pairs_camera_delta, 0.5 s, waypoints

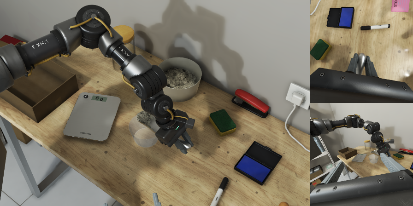R -57 246 1006, -20 -68 71, 98 -19 9, 110. L 103 142 1350, 46 67 58, -64 71 -30, 22. Camera 2080, -1 -67 -75

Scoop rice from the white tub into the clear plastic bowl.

R: position x=+0 y=+0 z=+0 | L: position x=+6 y=-28 z=-7 rotation rx=-21.2 ry=+0.9 rz=-9.4 grip=-22
